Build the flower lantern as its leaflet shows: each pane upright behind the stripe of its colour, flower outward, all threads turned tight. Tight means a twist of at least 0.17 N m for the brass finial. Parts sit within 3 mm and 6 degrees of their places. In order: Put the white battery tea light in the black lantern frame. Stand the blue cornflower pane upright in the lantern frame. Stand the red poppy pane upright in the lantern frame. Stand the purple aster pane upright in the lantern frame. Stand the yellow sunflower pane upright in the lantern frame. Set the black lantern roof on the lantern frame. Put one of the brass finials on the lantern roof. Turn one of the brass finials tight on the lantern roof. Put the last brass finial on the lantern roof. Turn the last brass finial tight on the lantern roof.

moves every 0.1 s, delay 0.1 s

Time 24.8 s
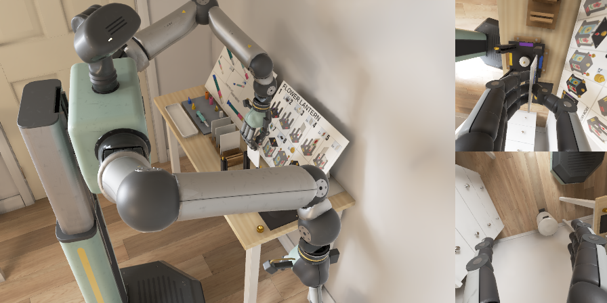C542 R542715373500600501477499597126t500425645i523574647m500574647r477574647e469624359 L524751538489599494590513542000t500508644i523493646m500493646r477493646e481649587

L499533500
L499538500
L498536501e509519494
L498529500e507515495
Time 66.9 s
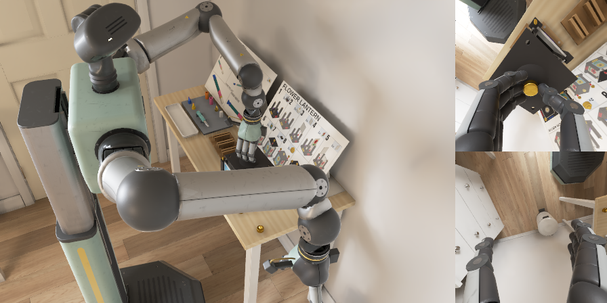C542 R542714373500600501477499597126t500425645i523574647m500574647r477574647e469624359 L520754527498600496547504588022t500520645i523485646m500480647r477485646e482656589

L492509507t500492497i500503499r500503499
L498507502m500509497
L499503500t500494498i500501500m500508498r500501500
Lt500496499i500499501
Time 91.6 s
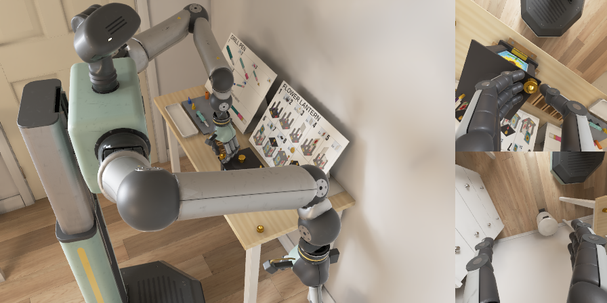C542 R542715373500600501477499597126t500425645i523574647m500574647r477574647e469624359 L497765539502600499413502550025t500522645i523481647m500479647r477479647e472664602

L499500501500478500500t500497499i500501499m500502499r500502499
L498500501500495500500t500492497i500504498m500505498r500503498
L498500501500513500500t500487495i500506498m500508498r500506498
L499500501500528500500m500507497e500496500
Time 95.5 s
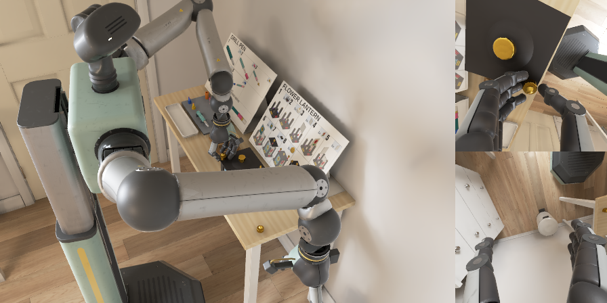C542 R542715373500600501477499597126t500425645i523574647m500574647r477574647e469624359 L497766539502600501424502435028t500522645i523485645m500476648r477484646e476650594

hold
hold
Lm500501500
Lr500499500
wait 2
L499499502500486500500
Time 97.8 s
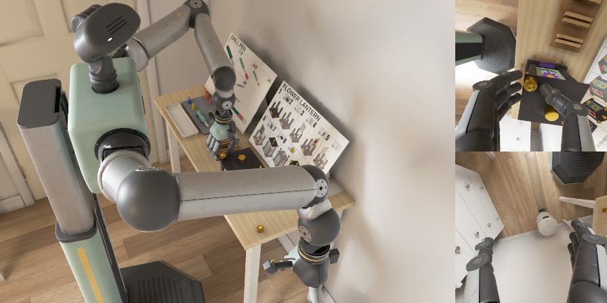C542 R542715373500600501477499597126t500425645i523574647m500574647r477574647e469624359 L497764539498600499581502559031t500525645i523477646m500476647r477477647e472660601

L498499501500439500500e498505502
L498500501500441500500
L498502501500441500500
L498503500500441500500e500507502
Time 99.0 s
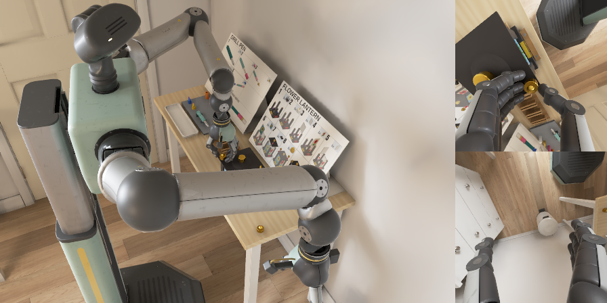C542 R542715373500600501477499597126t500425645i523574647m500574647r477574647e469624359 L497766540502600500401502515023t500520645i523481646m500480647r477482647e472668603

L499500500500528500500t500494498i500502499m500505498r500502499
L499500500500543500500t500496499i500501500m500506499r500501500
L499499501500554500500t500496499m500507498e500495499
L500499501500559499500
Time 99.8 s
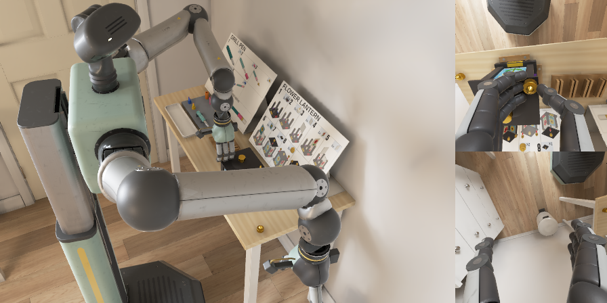C542 R542714373500600501477500597126t500425645i523574647m500574647r477574647e469624359 L497766540500600498485502599020t500518644i523485646m500480647r477486646e472665603

L499499500500559500500t500490496m500511496e503493496
L499499500500560500500
L499499500500561500500t500490496i500502499m500512496r500502499e504492495
L498499500499561500500t500491497i500501500r500501500
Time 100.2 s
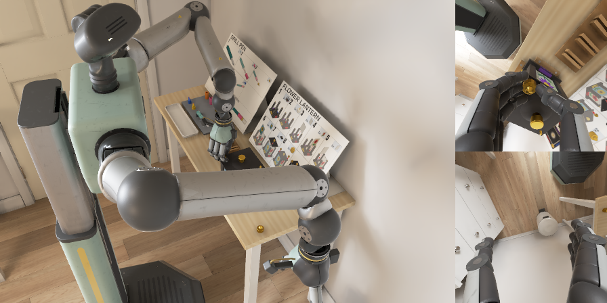C542 R542715373500600501477499597126t500425645i523574647m500574647r477574647e469624359 L497766540499600499567501574019t500516644i523487645m500480647r477488645e473662601

L498499500499559500500e503491495
L498499500500560499500
L498499500500559499500
L498499501500560500500t500492497e504492494
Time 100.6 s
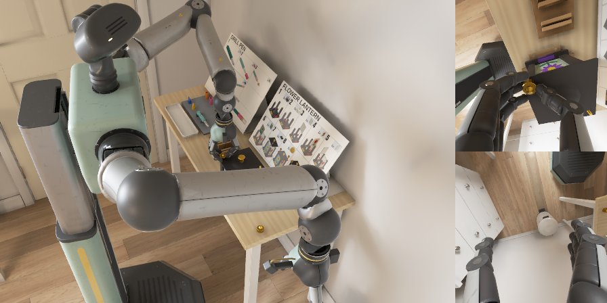C542 R542715373500600501477499597126t500425645i523574647m500574647r477574647e469624359 L497766539498600500600502494019t500516644i523488645m500480647r477489645e474658599

L498499501500560500500t500493498i500499501m500511497
L498499501500559499500t500494498r500499500
L498499502500559499500m500510497e501492496
L499499502500560500500t500494498i500499500m500508498r500498501
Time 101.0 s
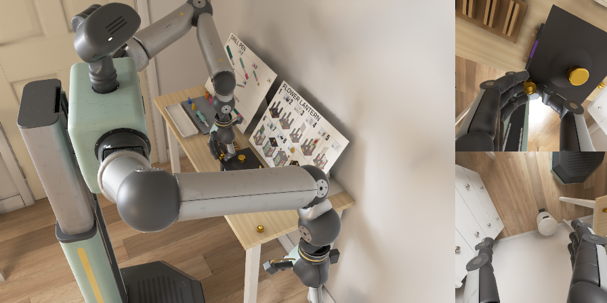C542 R542715373500600501477499597126t500425645i523574647m500574647r477574647e469624359 L497766539499600501558502418019t500517644i523487645m500481647r477489645e476655597

L499499502500560500500t500495498
L499499502500559499500i500499500e499501502
L499499502500559499500r500499500
L499499502500551500500
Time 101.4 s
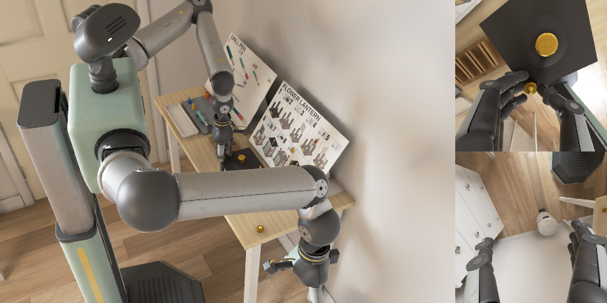C542 R542715373500600501477499597126t500425645i523574647m500574647r477574647e469624359 L497766539501600502473502404020t500519645i523486645m500481647r477487645e476653596

L499499502500540500500t500493498
L499499502500522499500t500492498
L499499502500507499500t500493498m500506498r500501500
Lt500498499m500502499r500501500
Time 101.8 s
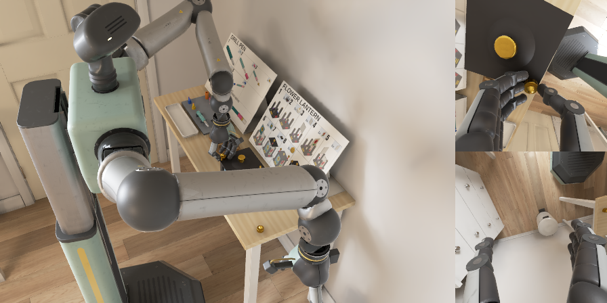C542 R542715373500600501477499597126t500425645i523574647m500574647r477574647e469624359 L496766539501600501425502434020t500519645i523486645m500482647r477487645e475653596

Lt500501500m500499500r500499500
Lt500501500i500499500
L500500501t500501500i500498500m500499500r500498500
Lt500501500i500498500m500499500r500498500
Lt500503500i500496500m500497500r500496500
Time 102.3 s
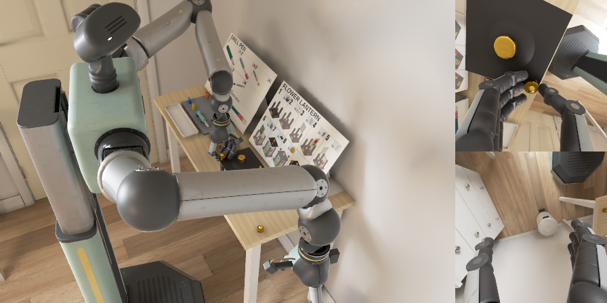C542 R542715373500600501477499597126t500425645i523574647m500574647r477574647e469624359 L497766539502600501424502435023t500521645i523485645m500480648r477486645e475653596

Lt500505500i500494501m500495500r500493501
Lt500506499i500494501m500496499r500493501
Lt500503500i500495501m500498499
Lt500501500r500497501
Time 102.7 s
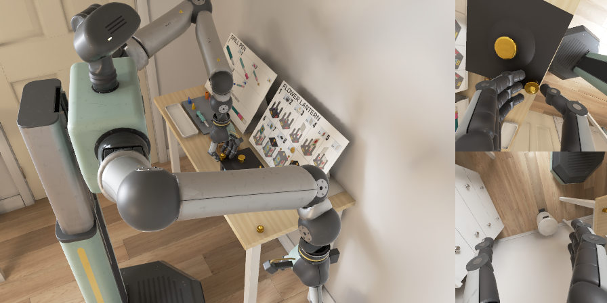C542 R542715373500600501477499597126t500425645i523574647m500574647r477574647e469624359 L497766539502600501424502435029t500524645i523481646m500477648r477481646e475653596

Lt500499500i500498500
hold
Li500499500r500499500
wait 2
L498498500500487500500
L498497500500471500500
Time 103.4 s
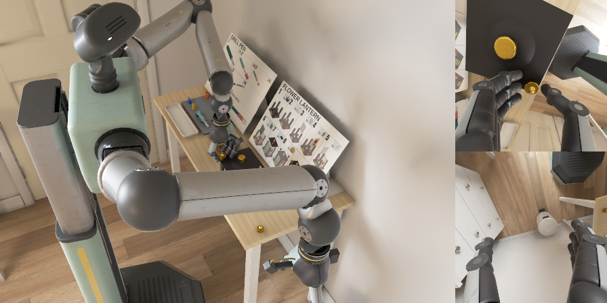C542 R542715373500600501477499597126t500425645i523574647m500574647r477574647e469624359 L497766539502600501426502433032t500526645i523477646m500476647r477477647e475653596

L499497500500457500500
L500496500500446500500
L500496500500442500500e500504501
L500497501500441500500e499503502
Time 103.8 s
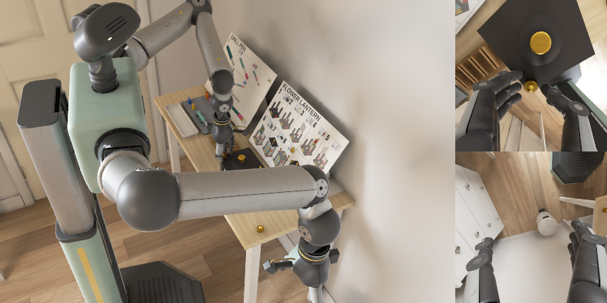C542 R542715373500600501477499597126t500425645i523574647m500574647r477574647e469624359 L497765539501600502485502401032t500526645i523477646m500476647r477477647e475655597

L500497501500441500500
L500498502500441500500
L499500502500441500500
L499500502500441500500e498506504
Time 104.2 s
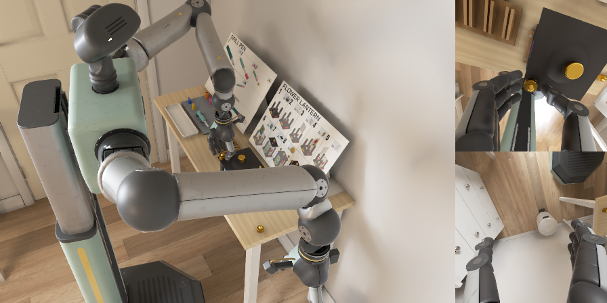C542 R542714373500600501477499597126t500425645i523574647m500574647r477574647e469624359 L497764539499600501567502425032t500526645i523477646m500476647r477477647e474657598

L499500503500440500500
L499499503500439500500
L497500502500440500500e496506506
L497500502500440500500
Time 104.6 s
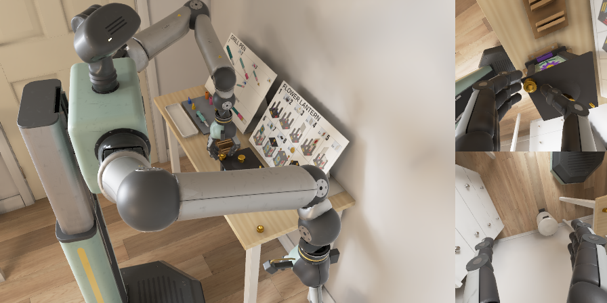C542 R542715373500600501477499597126t500425645i523574647m500574647r477574647e469624359 L497764540498600500600502506032t500526645i523477646m500476647r477477647e473660601

L497499502500442500500
L496499501500441500500e497506503
L496501500500441500500e498505503
L496502499500439500500e499507502
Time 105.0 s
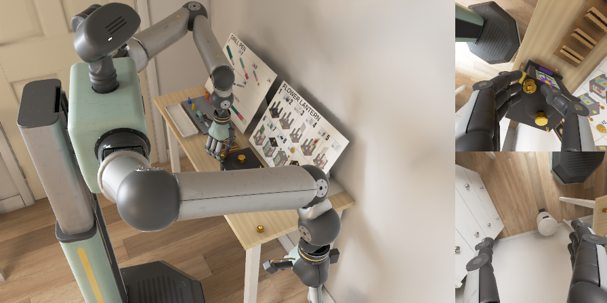C542 R542715373500600501477499597126t500425645i523574647m500574647r477574647e469624359 L496764540499600499560501580032t500526645i523477646m500476647r477477647e471663603

L496503499500440500500e499508503
L496503498500441500500e501508500
L497502498500441500500e502507499
L498502497499442500500e503499497
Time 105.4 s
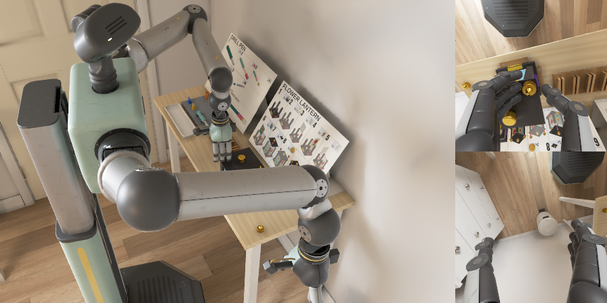C542 R542715373500600501477499597126t500425645i523574647m500574647r477574647e469624359 L495765540501600499486501599032t500526645i523477646m500476647r477477647e471666604

L499501497499454500500e504493495
L499500498500466500500
L499500500500479500500
L499499500500491500500
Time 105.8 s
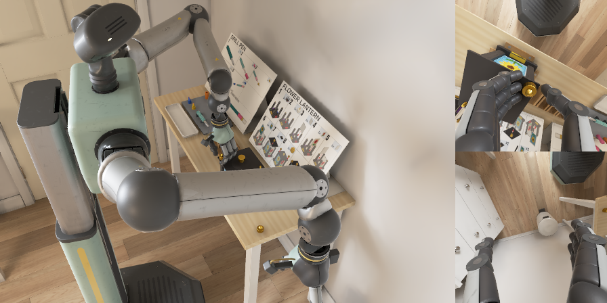C542 R542715373500600501477499597126t500425645i523574647m500574647r477574647e469624359 L495766538502600499425502566032t500526645i523477646m500476647r477477647e472665602

L499499501500496500500
hold
hold
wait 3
Lt500498500i500501500m500502500r500502500
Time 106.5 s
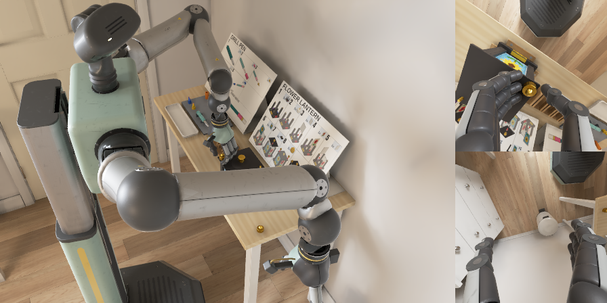C542 R542715373500600501477499597126t500425645i523574647m500574647r477574647e469624359 L495766538502600499419502559032t500526645i523477646m500476647r477477647e472665602

Lt500495500i500505500m500505500r500505500
Lr500505500
Lt500495500i500505500m500505500r500505500
Lt500495500i500505500m500500499r500505500
Lt500495500i500505500m500500499r500505500
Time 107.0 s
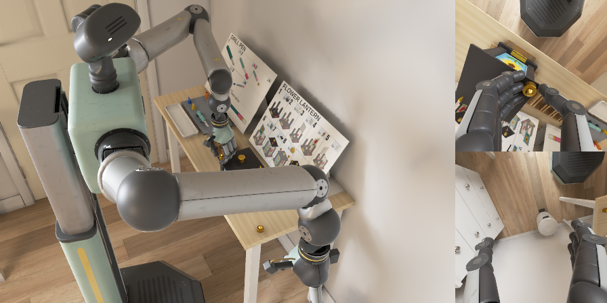C542 R542715373500600501477499597126t500425645i523574647m500574647r477574647e469624359 L495766538502600499419502559024t500521645i523482646m500480647r477482647e472665602

Lt500495500i500505500r500506500
Lt500495500i500505500r500506500
Lt500501500i500505500m500499500r500506500
Lt500501500i500505500r500506500
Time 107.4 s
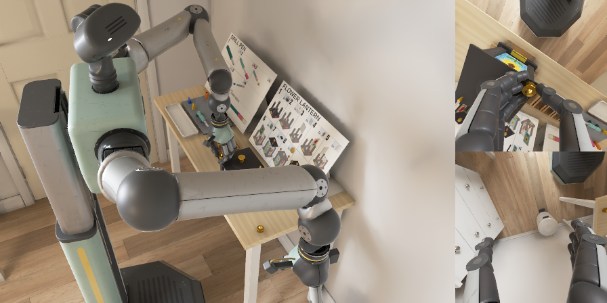C542 R542715373500600501477499597126t500425645i523574647m500574647r477574647e469624359 L495766538502600499419502559021t500517645i523488647m500478646r477488647e472665602

Li500505500r500501499
Li500505500
Lt500499500i500502500r500503499
Lt500491497i500503498m500504499r500507498
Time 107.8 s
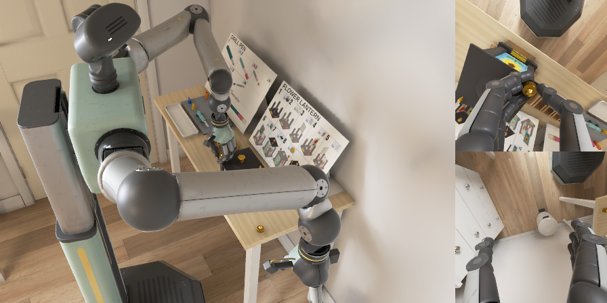C542 R542715373500600501477499597126t500425645i523574647m500574647r477574647e469624359 L495766538502600499419502559023t500518645i523492647m500478646r477489647e472665602

Lt500486494i500504497m500506498r500510497
Lt500487495
L499499500500502500500t500486494i500503498m500507498r500508497
L499499501500512500500t500485493i500504498m500510497r500507497
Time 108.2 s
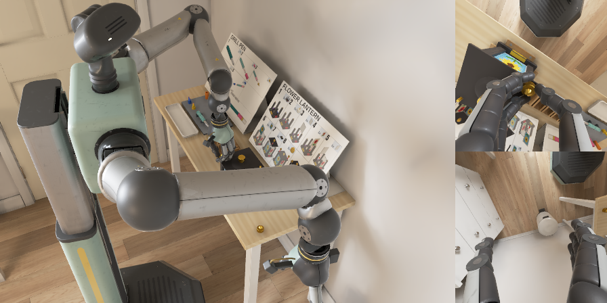C542 R542714373500600501477500597126t500425645i523574647m500574647r477574647e469624359 L495766538502600499419502559018t500514644i523497644m500478646r477494646e472665602

L499499502500523500500t500483492i500504499m500513497r500507497
L499498503499536500500t500481490i500505498m500514495r500508496e497494502
L499498503499546500500t500480489i500504498m500516495r500509496
L500499503500549499500t500480489i500504498m500519493
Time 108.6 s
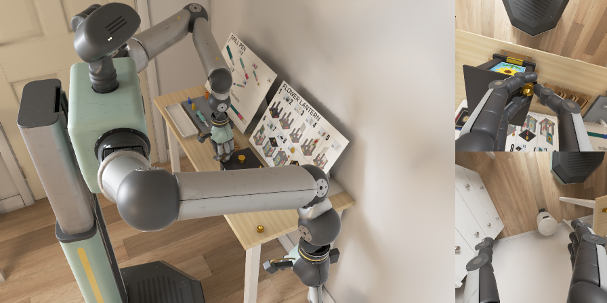C542 R542714373500600501477499597126t500425645i523574647m500574647r477574647e469624359 L495766539500600498451502587017t500512643i523501642m500477647r477495645e471664603

L500499503500550499500t500480490i500503499m500521493r500510496e500495498
L500499503500551500500
L500499502500552500500t500484492i500500501m500521493r500507497
L500500502500550500500t500485492m500523492r500502499e502495498
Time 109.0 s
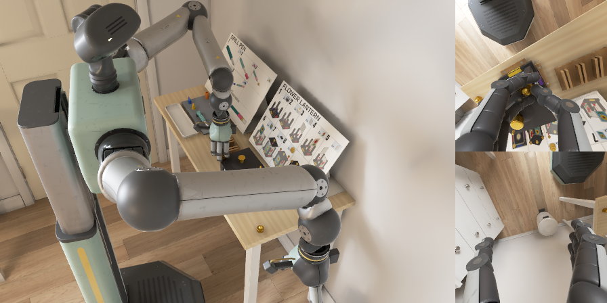C542 R542715373500600501477499597126t500425645i523574647m500574647r477574647e469624359 L495766541500600498523502597014t500507641i523505641m500476647r477501644e471662603

L500501501500551500500t500488494r500501499
L499501501500551500500t500491496i500498500m500521492r500499500e503494497
L499501501500550500500t500492497i500498501
L498501501500542501500t500494498i500497501m500520493r500497501
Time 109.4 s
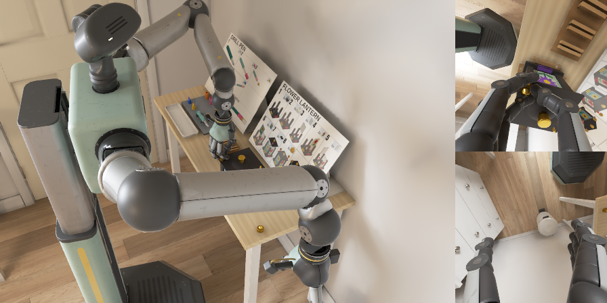C542 R542715373500600501477499597126t500425645i523574647m500574647r477574647e469624359 L497766541499600499583501555014t500507641i523503642m500476647r477500644e472660601

L497501502500536501500
L497501502500543500500t500495498i500498501m500518493r500496502e503494495
L498501501500551500500t500499500i500497502m500516494r500493503
L498501500500553501500t500503501i500495502m500512496r500491503
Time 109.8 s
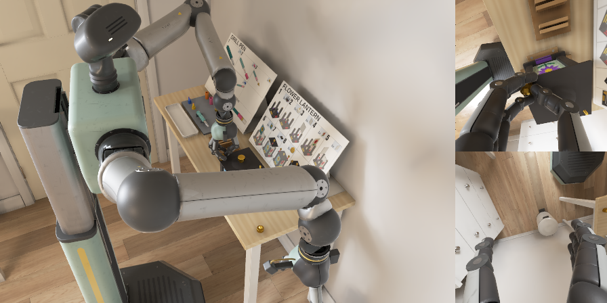C542 R542715373500600501477499597126t500425645i523574647m500574647r477574647e469624359 L498765541499600500600501495014t500509642i523501643m500477647r477501644e473657600

L498502500500552501500t500504502i500494502m500508498r500489504e506494492
L498502500500549500500
L499502500500547500500t500500501
L498502501501546500500m500508498
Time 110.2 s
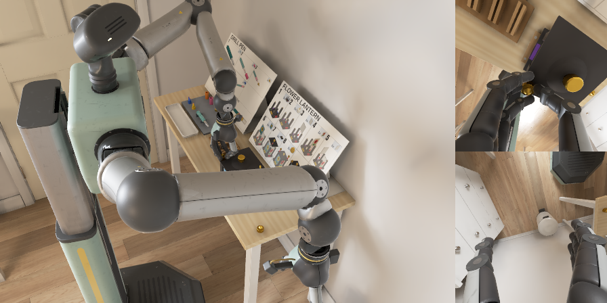C542 R542715373500600501477499597126t500425645i523574647m500574647r477574647e469624359 L498765539499600500569501428018t500513644i523495645m500477646r477501643e475654597

L498502501501542500500t500496499i500501500m500509498e505494493
L498501501501539500500t500495498i500502500m500510497
L498501501500532500500t500494498m500511497
L499501503500521500500t500493497i500502499m500512496
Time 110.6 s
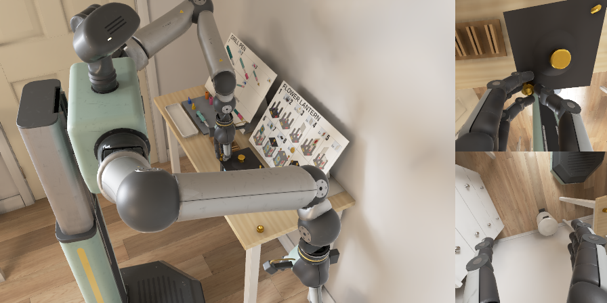C542 R542715373500600501477499597126t500425645i523574647m500574647r477574647e469624359 L498765538500600501516501401017t500513644i523496645m500478646r477501643e476652594

L499502503500510500500i500502499e500505502
L499502503501504499500e500509504
hold
hold
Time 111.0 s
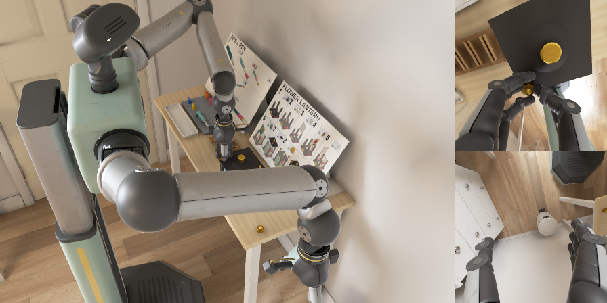C542 R542715373500600501477499597126t500425645i523574647m500574647r477574647e469624359 L498765538500600501501501400016t500512644i523497645m500479646r477501643e476653595

L499502504t500498500i500498501m500508498r500490505
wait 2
L499502503500508500500
L499502503500515500500
L499502503500514500500t500495498m500509497
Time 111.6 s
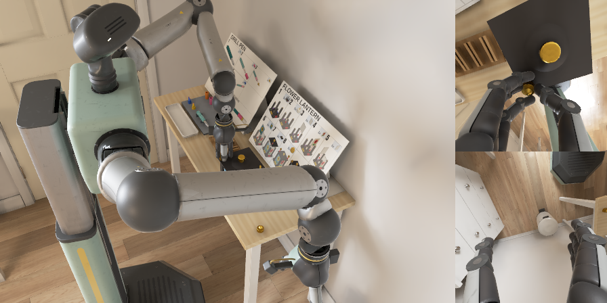C542 R542715373500600501477499597126t500425645i523574647m500574647r477574647e469624359 L498765538500600501496501400017t500513644i523496645m500478646r477502643e476653595

L499502503501511500500
L499502503501507500500t500493497i500502500m500510497r500488506
hold
L499501503500501499500t500492497i500502499m500511497r500487506
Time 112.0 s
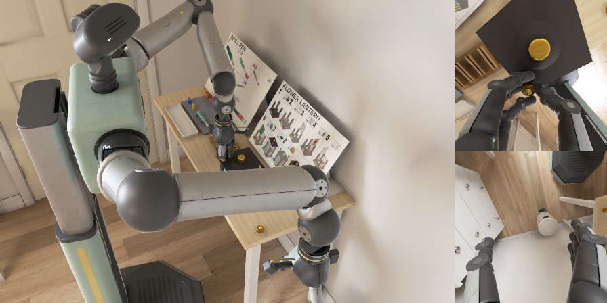C542 R542715373500600501477499597126t500425645i523574647m500574647r477574647e469624359 L498765538500600501479501402016t500513644i523496645m500479646r477503642e477653595

hold
Lt500491497i500502499m500512496
hold
hold
L499501504t500496499i500498501m500510498r500489505
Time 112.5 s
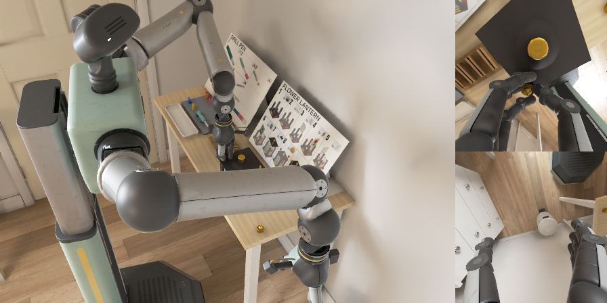C542 R542715373500600501477499597126t500425645i523574647m500574647r477574647e469624359 L498765537501600501478501402015t500511644i523499644m500479646r477503643e476653595

L499500504t500498500m500506499r500492504
Lt500499499i500499500m500502499r500497501
Lt500500499i500501500m500500499r500499500
Lt500500499i500500499
L499499503m500499500r500497500
Lt500500499i500498500r500496501
Lt500502499i500496500m500497500r500494501
Lt500507500i500490501m500493500r500485503
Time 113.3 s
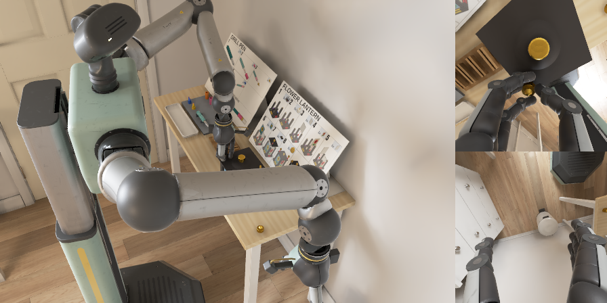C542 R542715373500600501477499597126t500425645i523574647m500574647r477574647e469624359 L498765538501600501478501402019t500514644i523498644m500477646r477504642e476653595

Lt500512501i500482502m500490501r500474504
Lt500511501i500483502r500473504
Lt500506501r500471503
Lm500499500r500489501
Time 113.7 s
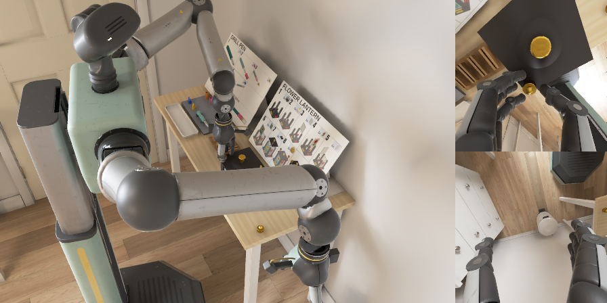C542 R542714373500600501477500597126t500425645i523574647m500574647r477574647e469624359 L498765538501600501478502402039t500524644i523481646m500468647r477481645e476653595

Li500497500m500501500r500499501
Lm500502500
Lm500503500
Lm500503500
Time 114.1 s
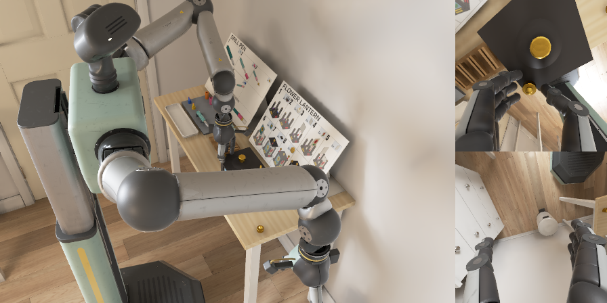C542 R542715373500600501477499597126t500425645i523574647m500574647r477574647e469624359 L498765538501600502478502402039t500526645i523477646m500469647r477476647e476653595

Lm500503500
L499499501m500503500
L499493500m500503500
L499485500m500503500
L500475498500498500500m500503500
L503470493500494500500t500501500i500498500r500499500
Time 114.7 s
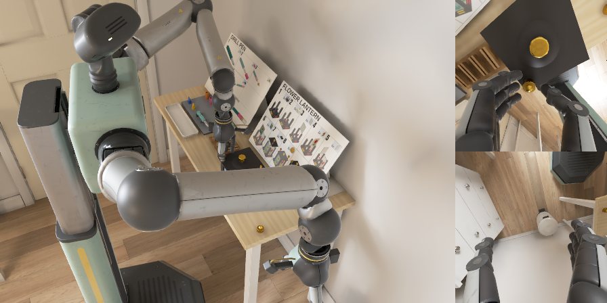C542 R542715373500600501477499597126t500425645i523574647m500574647r477574647e469624359 L498763538501600501479502402035t500526645i523477646m500473647r477476647e475651595

L512480478500483500500m500501500
L520495463500472501500
L526507454500466501500
L528513452500463500500
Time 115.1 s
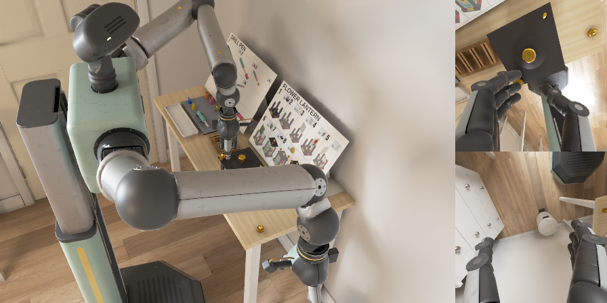C542 R541714373501600501477500597126t500425645i523574647m500574647r477574647e469624359 L502754531501600502497502400033t500526645i523475646m500475647r477475647e480647588

L527515451500462500500
L526514452500463500500
L526514452500463500500e523521451
L526515452500463500500e519522451
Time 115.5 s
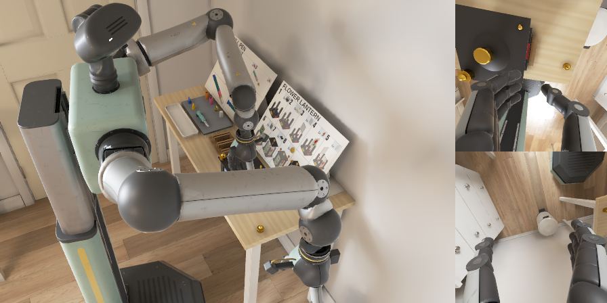C542 R542715373500600501477500597126t500425645i523574647m500574647r477574647e469624359 L515760507498600502555502417034t500526645i523475646m500475647r477475647e493656568

L524520455500466499500e515527452
L522526459500469499500e511529454
L516533471500477499500e507532465
L510538482500485499500e504531473
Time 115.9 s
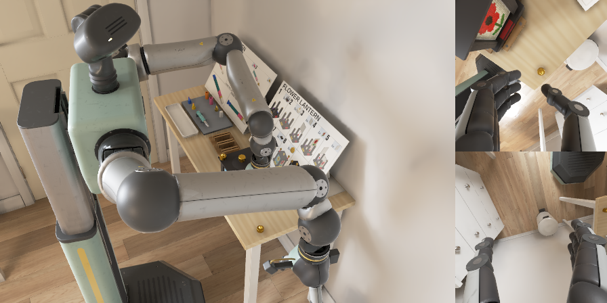C542 R542715373500600501477500597126t500425645i523574647m500574647r477574647e469624359 L526769487497600501589503454034t500526645i523475646m500475647r477475647e500667547

L504541492500492499500e502531481
L501539498500497499500e500529487
L500528500e499521492
L499518501e499513495
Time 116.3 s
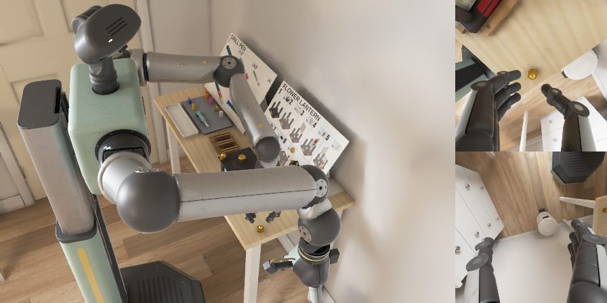C542 R542714373500600501477500597126t500425645i523574647m500574647r477574647e469624359 L529786482497600501595503468034t500526645i523475646m500475647r477475647e500680539

L498508501e499505498
L499502501
L499500501
L499500501
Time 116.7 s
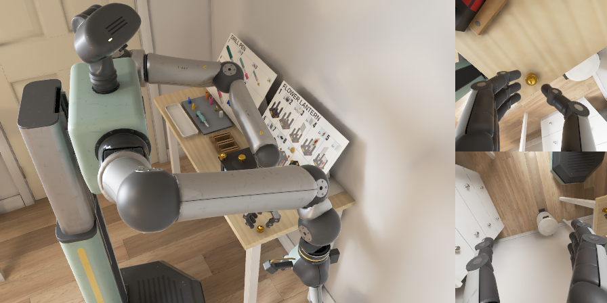C542 R542714373500600501477499597126t500425645i523574647m500574647r477574647e469624359 L529792482497600501595503468034t500526645i523475646m500475647r477475647e500683538

hold
hold
hold
L498503501
L498507501
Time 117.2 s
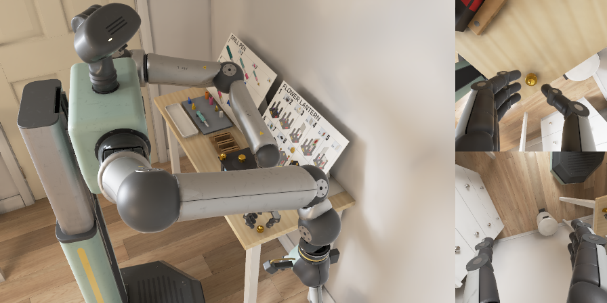C542 R542715373500600501477499597126t500425645i523574647m500574647r477574647e469624359 L529792482498600501595503468034t500526645i523475646m500475647r477475647e500683538

L498512501499499500500
L499516500t500498500i500501500m500502500r500502500
L499514501t500499500i500500501m500501500r500501500
L499510501t500494498i500502499m500503499r500503499
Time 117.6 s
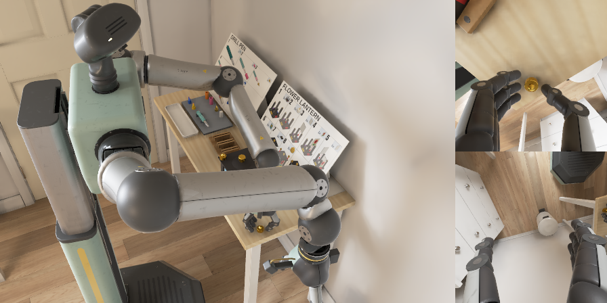C542 R542715373500600501477499597126t500425645i523574647m500574647r477574647e469624359 L529798482497600500595503469032t500526645i523475646m500476647r477476647e500686537

L499504501t500499500i500502500m500501500r500501500
Lt500497500m500502500r500502500
Lt500494499i500503500m500503500r500503500
Lt500489497i500505499m500506499r500506499
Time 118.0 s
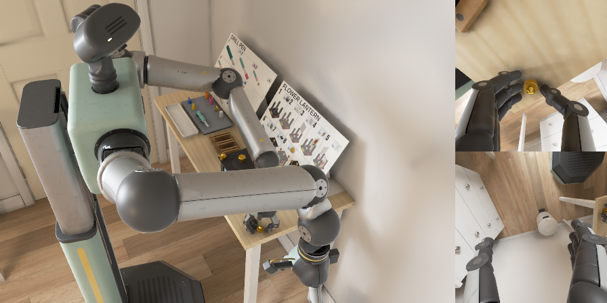C542 R542714373501600501477499597126t500425645i523574647m500574647r477574647e469624359 L530799482498600500595502469029t500524644i523476646m500477646r477477646e500688537

Lt500487496i500506498m500506498r500507498
Lt500489496i500506498m500506498r500506498
Lt500491497i500505499m500507498r500505499
Lt500492498
